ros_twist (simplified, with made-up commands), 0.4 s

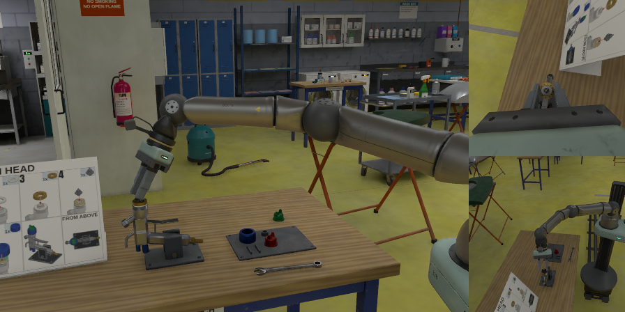R 782 -223 1039, 41 28 -87, 56 -83 0, 28. Base. Camera 490 719 1383, 5 -96 -26, -100 -5 -2

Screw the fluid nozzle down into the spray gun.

twist: {linear: {x: -0.001, y: 0.000, z: 0.000}, angular: {x: 0.01, y: 0.00, z: 0.27}}
gripper: {position: 0.010}
cmd_vel: {linear: {x: 0.000, y: 0.000}, angular: {z: 0.000}}
